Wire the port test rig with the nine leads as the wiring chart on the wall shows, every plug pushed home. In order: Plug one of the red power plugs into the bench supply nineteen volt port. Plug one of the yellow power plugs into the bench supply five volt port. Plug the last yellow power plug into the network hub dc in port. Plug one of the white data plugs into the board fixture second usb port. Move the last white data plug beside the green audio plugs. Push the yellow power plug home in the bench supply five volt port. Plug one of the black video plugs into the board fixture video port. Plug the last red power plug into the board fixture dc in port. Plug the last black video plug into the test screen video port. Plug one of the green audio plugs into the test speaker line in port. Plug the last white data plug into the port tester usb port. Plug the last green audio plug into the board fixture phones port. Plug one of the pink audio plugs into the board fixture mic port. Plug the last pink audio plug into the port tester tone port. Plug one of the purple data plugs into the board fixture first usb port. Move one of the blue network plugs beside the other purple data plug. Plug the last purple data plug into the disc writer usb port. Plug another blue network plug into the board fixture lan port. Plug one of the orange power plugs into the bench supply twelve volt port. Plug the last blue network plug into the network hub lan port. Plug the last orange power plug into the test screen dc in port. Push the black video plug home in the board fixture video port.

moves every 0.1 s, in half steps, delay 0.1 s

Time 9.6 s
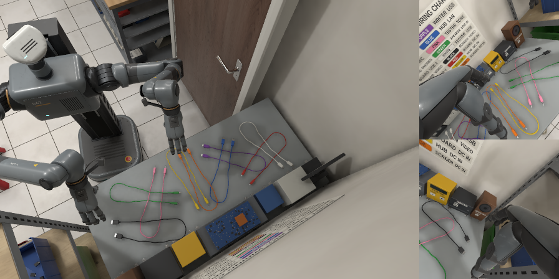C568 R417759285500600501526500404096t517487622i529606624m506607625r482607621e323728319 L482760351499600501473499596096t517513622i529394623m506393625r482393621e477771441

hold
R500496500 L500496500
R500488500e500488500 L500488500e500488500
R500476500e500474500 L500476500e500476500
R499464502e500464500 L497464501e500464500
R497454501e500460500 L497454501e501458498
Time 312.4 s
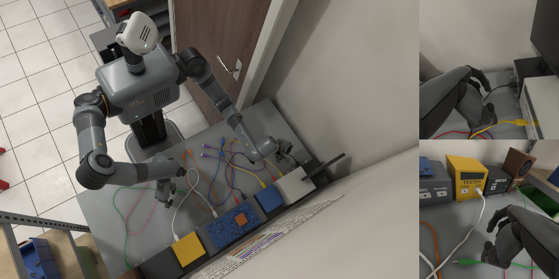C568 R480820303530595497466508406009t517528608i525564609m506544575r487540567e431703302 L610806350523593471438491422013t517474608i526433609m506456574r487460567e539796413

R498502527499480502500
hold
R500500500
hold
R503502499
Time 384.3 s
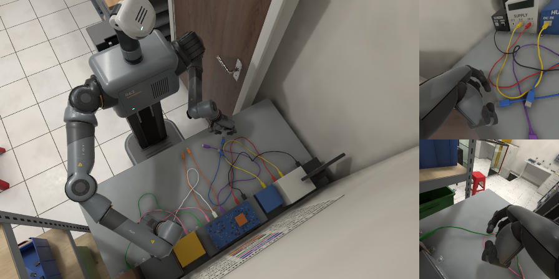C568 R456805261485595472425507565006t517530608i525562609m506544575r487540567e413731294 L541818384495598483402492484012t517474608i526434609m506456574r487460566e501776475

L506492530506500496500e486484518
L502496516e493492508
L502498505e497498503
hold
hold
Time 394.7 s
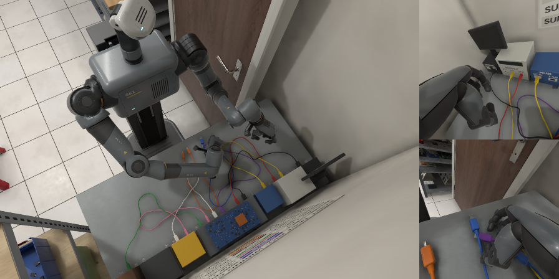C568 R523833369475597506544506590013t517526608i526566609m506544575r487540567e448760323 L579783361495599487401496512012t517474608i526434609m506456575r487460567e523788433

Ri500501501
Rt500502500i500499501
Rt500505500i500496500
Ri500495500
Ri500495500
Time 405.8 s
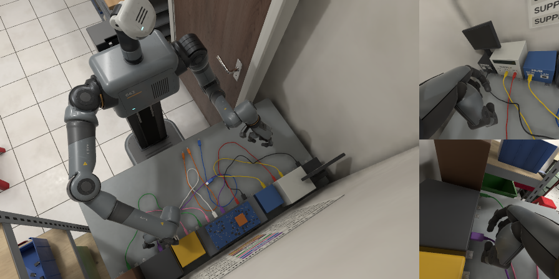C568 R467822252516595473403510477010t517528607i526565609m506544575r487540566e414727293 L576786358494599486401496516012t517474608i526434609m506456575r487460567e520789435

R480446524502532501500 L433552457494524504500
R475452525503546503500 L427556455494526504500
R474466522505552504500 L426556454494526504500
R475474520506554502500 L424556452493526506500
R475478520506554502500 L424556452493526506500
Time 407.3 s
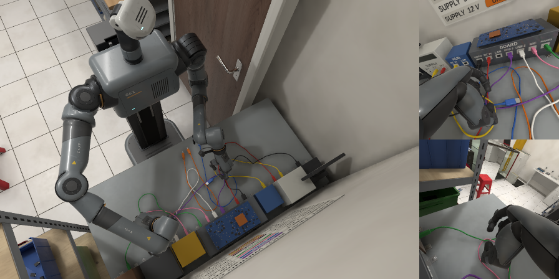C568 R453802264491597476417506555010t517528607i526565609m506544575r487540566e408723292 L532818331476595483422492562012t517474608i526434609m506456575r487460567e507790441

L484532481
L483538478
L484538481
L486534486
L489532489
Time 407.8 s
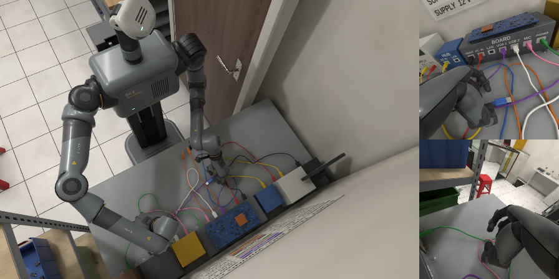C568 R453802264491597476417506555010t517528607i526565609m506544575r487540566e408723292 L528826327476596483422491562012t517474608i526434609m506456575r487460567e505791438

L494528493e509500499
L497524497e516498502
R500500500 L499522497e510498502
L498518499
L498510499
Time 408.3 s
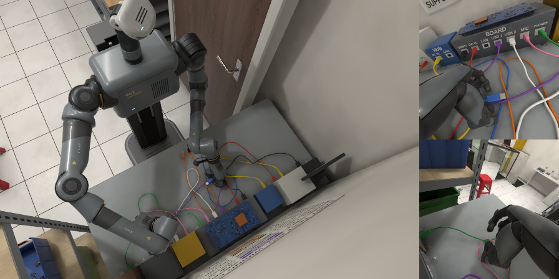C568 R453802264491597476417506555010t517528607i526565609m506544575r487540566e408723292 L527834325476596483422492562012t517474608i526434609m506456575r487460567e507791438

hold
hold
hold
L499502502t500498500i500502500
L499504502t500498499i500502499
L500504500t501492497i500508497m500500498r500500498
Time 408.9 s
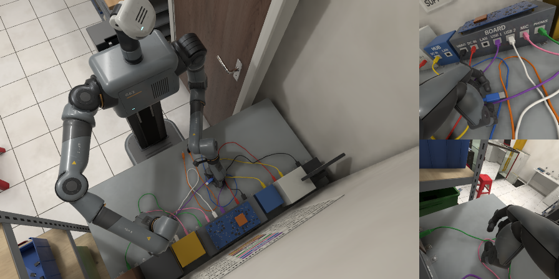C568 R453802264491597476417506555010t517528607i526565609m506544575r487540566e408723292 L527834325476596483422492562012t517474608i526434609m506456575r487460567e506791438

Lt500499499i500502499m500500499r500500499
Lt501494498i500506498m500500498r500500498
Lt499502502i500497502m500500501r500500501
hold
Lt499500500i500501500
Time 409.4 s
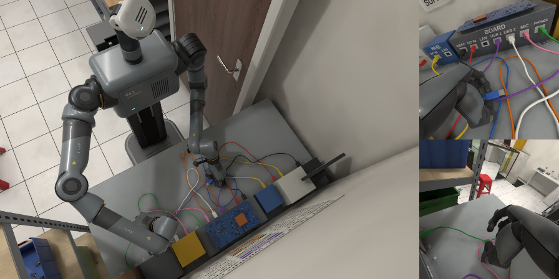C568 R453802264491597476417506555010t517528607i526565609m506544575r487540566e408723292 L527835325476596483422492562006t518469607i525438608m506456574r487459566e507791438

Lt502487494i499514493m500500498r500500498
Lt500498500i500501500m500500501r500501500
Li500499501m500500501
Lt502489497i500508497m500500499r500500499
Lt504478489i499519489m500500497r500500497
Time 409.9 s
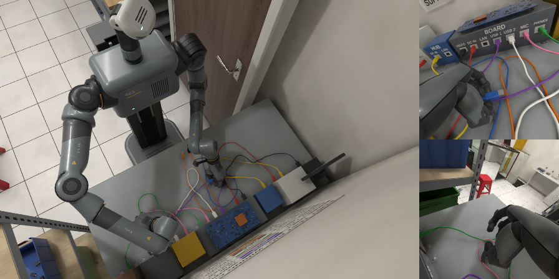C568 R453802264491597476417506555010t517528607i526565609m506544575r487540566e408723292 L527835325476596483422492562004t517468607i525440608m506456575r487460567e506791438

Lt505473483i498523483
Lt505474483i498523483m500500497r500500497
Lm500500497r500500497
Lt508476486i498522485m500500497r500500497
Lt509476486m500500497r500500497
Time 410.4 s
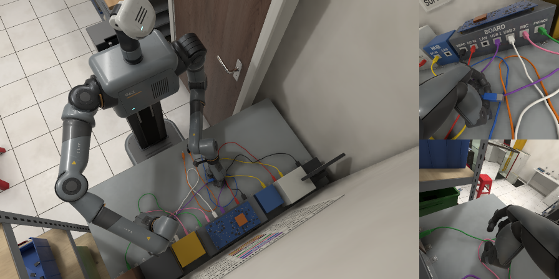C568 R453802264491597476417506555010t517528607i526565609m506544575r487540566e408723292 L527835325476596483422492562000t512463605i525443607m506456570r487460562e506791438

Lt510476485i498523484m500500497r500500497
hold
L500496500501500503500t511475484i498523483m500500497r500499497
L497484501502500505500
L493472502506500507500
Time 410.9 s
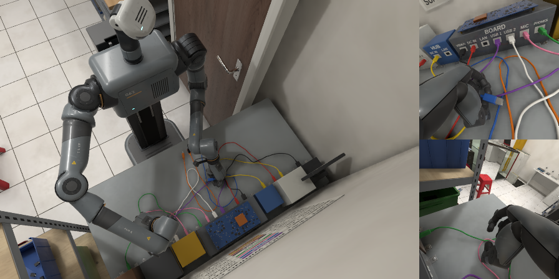C568 R453802264491597476417506555010t517528607i526565609m506544575r487540566e408723292 L527834325475595483422490562000t509463605i525445607m506456566r487459558e506791438

L485466501507500509500t513475484m500499498r500499499
L477466500507502509500e507500488
L465470497504504506500e519498490
L451476494503504503500e518500492
L440484494503504503500t515474484i498522484r500499500e500502489
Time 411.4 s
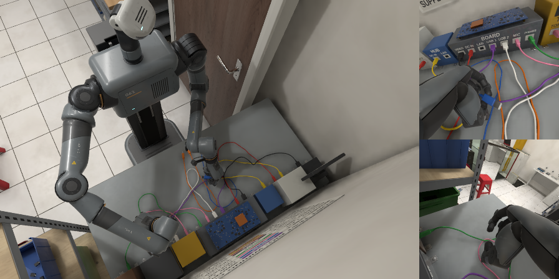C568 R453802264491597476417506555010t517528607i526565609m506544575r487540566e408723292 L521826325469594488423483562000t506462605i525446607m506455563r487458557e508791435

L432488493502504501500e494502489
L424496492500504500500e505500491
L421508493t516474483i498523482e499500491
L424518496e485502494
L428522498501502503500e497500492
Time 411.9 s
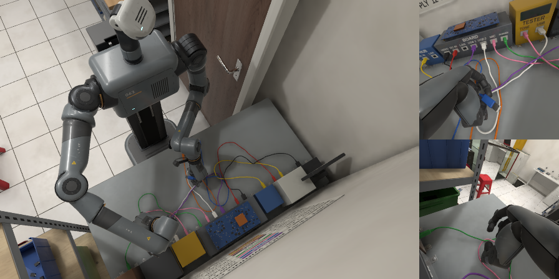C568 R453802264491597476417506555010t517528607i526565609m506544575r487540566e408723292 L500825323468594490425481564000t504461605i524448607m506455563r486457557e508791433

L435522501t518473483e505500491
L446520501e501500492
L455518500499498502500e506500490
L466512500t520473483i499521483e513498488
L485508501
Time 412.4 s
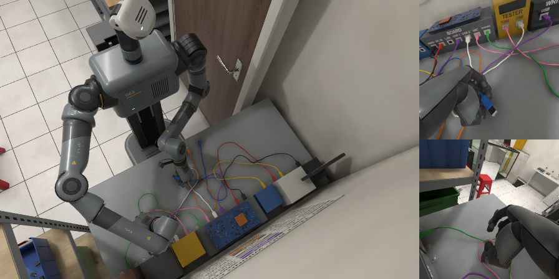C568 R453802264491597476417506555010t517528607i526565609m506544575r487540566e408723292 L484830323467594490426480564000t502459606i524453604m506455563r486457557e508791430

Lt522469479i499517488
hold
L500498500
Lt523468476i499517486
L497504497508496497500e502500477
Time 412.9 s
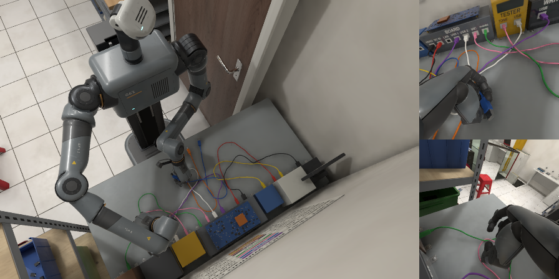C568 R453802264491597476417506555010t517528607i526565609m506544575r487540566e408723292 L483831323466594490426480564000t501459608i524458603m506455563r486457557e509791429

L493510491519490490500e504498446
L492512486522488487500e504496433
L494514489520488488500e509492439
L497514492516490491500e505492455
L498510495513492494500e493496467
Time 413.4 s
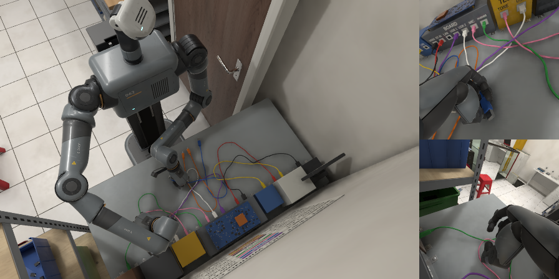C568 R453802264491597477417506555010t517528607i526565609m506544575r487540566e408723292 L482834321475597502418478553000t501459608i524458603m506455563r486457557e511790417

L497510497
hold
L498508499502500501500
hold
Lt521469478
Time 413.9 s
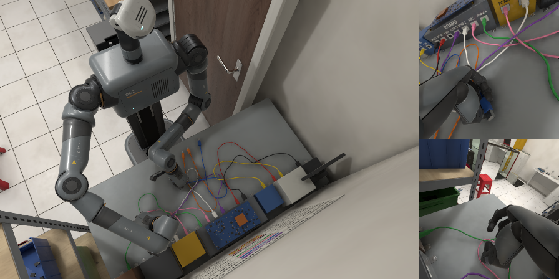C568 R453802264491597476417506555010t517528607i526565609m506544575r487540566e408723292 L482834321477597506416477550000t501459608i524459603m506455563r486457557e510790412

L498508499t520472482i499512490m500500501r500501501
Lt517488492i500497500m500501505r500502504
Lt516507499i502479505m500501509r500502507
Lt513516500i502476506m500499508
Lt515517500i502475506m500499507r500500506
Lt510513500i502481504m500500504r500501504
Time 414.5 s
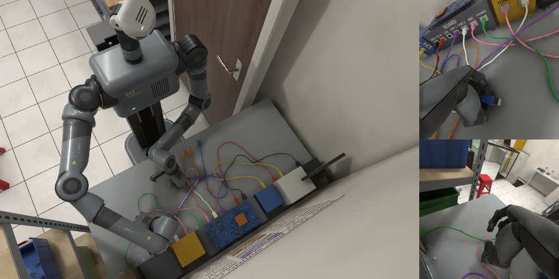C568 R453802264491597476417506555010t517528607i526565609m506544575r487540566e408723292 L482835320477597506416477550001t510467609i525443606m506456571r487459563e510790412

L501508503500500500500t505504499i501484503
Lt502499499
Lt499497500
L506510500t499498500i501493503
Li500494504
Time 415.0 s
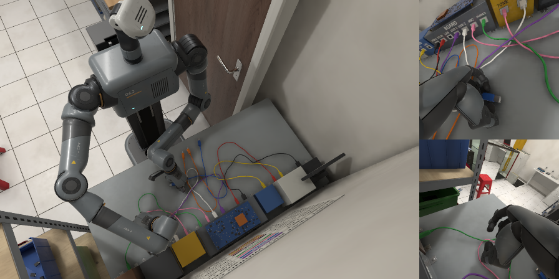C568 R453801264491597476417506555010t517528607i526565609m506544575r487540566e408723292 L481834321477597505416478550017t518476607i526430607m506456575r487460567e509790412

hold
hold
Li501495504
L504506501499504502500t500499500i500499502
L506496502490520503500t500498499i500502500
L509490504481534505500t501488496i499511496m500500497r500499498
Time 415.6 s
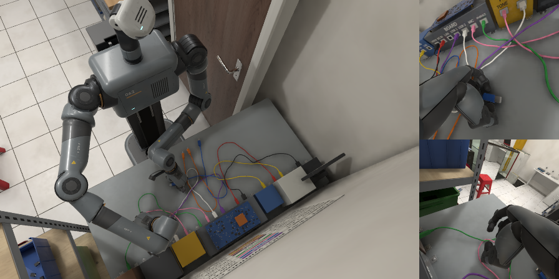C568 R453802264491597476417506555010t517528607i526565609m506544575r487540566e408723292 L481834320478597504418479553015t518475607i526430609m506456575r487460567e510790413

L512488502476542506500t502479491i498520489r500500497
L511496504476540506500t503478491i499520490m500500497r500500497
L507508505481530505500t499509504i501493505m500500502r500500502
L503516503488520504500t499515505
L502518501492512503500t499515505m500500503
